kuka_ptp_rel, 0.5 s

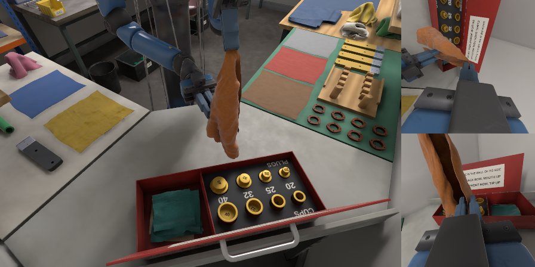R joints -47 1 85 -93 -30 95, 539 112 223, 95 30 -3, 30 -96 0, 12. L joints -14 11 138 -13 -105 99, 530 150 402, 72 4 -69, 69 4 72, 2. Torso joints 767. Base. Camera 947 58 625, -64 4 -77, 8 100 -2

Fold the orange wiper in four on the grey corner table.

R: PTP_REL {A1 0.35, A2 -0.08, A3 -3.76, A4 -7.32, A5 0.71, A6 8.15}
L: GRIP(0.0)
